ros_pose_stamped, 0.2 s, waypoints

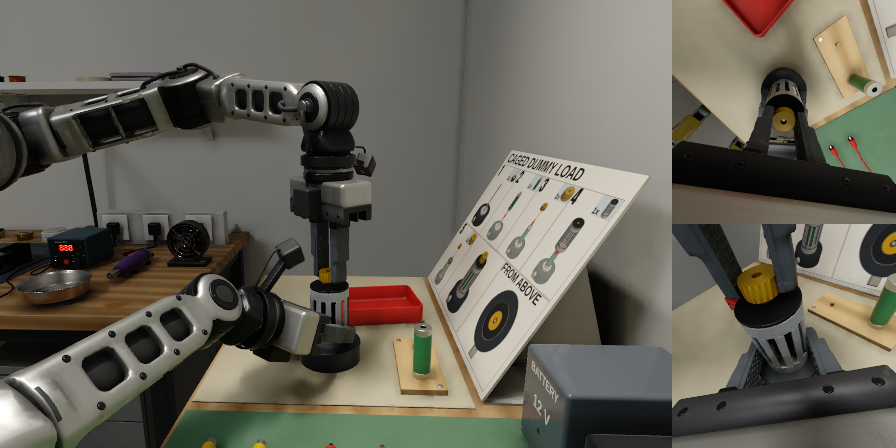R 536 -2 45, 67 62 -42, 68 -73 0, 51. L 538 0 127, 1 0 -100, 55 -84 0, 26. Camera 484 -568 319, 11 97 -22, 99 -11 -1
right_pose: {position: {x: 0.5362, y: -0.0022, z: 0.0445}, orientation: {x: -0.784, y: -0.309, z: -0.501, w: 0.195}}
right_gripper: {position: 0.0510}
left_pose: {position: {x: 0.5381, y: 0.0003, z: 0.1268}, orientation: {x: 0.958, y: 0.285, z: 0.002, w: 0.002}}
left_gripper: {position: 0.0258}

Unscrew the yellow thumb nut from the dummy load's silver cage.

right_pose: {position: {x: 0.5360, y: -0.0022, z: 0.0441}, orientation: {x: -0.785, y: -0.309, z: -0.500, w: 0.194}}
right_gripper: {position: 0.0410}
left_pose: {position: {x: 0.5362, y: -0.0002, z: 0.1268}, orientation: {x: 0.854, y: 0.520, z: -0.002, w: 0.001}}
left_gripper: {position: 0.0000}
